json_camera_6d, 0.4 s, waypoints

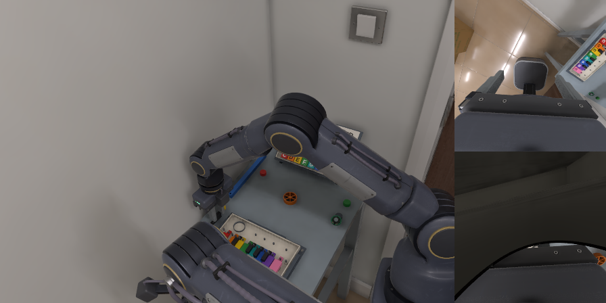R -29 176 1103, 9 71 70, 66 -57 49, 22. L -9 293 629, 12 73 68, 13 -69 72, 110. Base. Camera 901, -12 -73 -68
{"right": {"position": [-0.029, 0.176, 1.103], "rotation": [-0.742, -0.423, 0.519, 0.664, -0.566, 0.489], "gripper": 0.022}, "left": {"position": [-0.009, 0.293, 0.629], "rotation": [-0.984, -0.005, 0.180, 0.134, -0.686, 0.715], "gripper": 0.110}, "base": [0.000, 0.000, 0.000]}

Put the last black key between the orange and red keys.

{"right": {"position": [-0.031, 0.159, 1.082], "rotation": [-0.621, -0.507, 0.598, 0.780, -0.481, 0.401], "gripper": 0.012}, "left": {"position": [-0.009, 0.293, 0.629], "rotation": [-0.984, -0.006, 0.180, 0.134, -0.686, 0.715], "gripper": 0.110}, "base": [0.000, 0.000, 0.000]}
